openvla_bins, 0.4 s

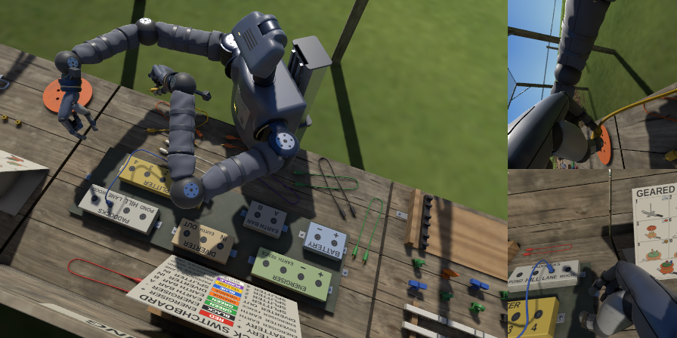R -556 -124 1025, 46 70 54, -64 69 -34, 17, tips 15 25 124, 15 69 125, 6 44 74, -10 40 66, -21 38 59. L -337 -279 1063, -69 30 66, 8 94 -34, 3, tips 15 -34 125, 16 -58 126, 7 -45 63, -10 -43 56, -22 -42 50. Base. Camera 1081, 9 -43 -90

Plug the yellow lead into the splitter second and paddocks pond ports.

134 119 131 127 129 130 44 128 128 128 128 128 128 128 128 128 128 128 128 128 128 128 139 115 60 156 157 90 1 128 128 128 128 128 128 128 128 128 128 128 128 128 128 128 128 128 128
